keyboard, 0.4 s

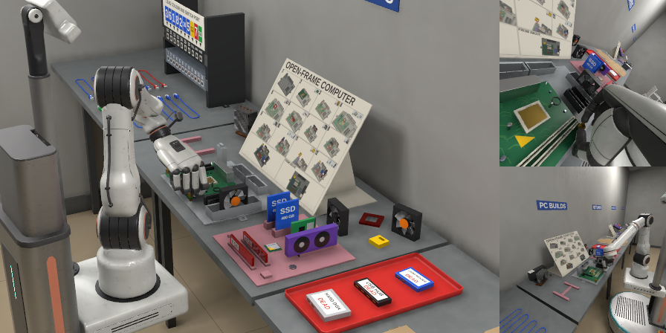R -180 1064 2072, 5 100 -4, 74 -6 -67, 6, tips 25 46 154, 25 85 156, 9 63 99, -14 59 88, -31 58 80. Base. Camera 1888, 0 42 91, 100 0 0

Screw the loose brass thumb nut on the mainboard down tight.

> x6 thumb -14 7 0 index 14 -7 0
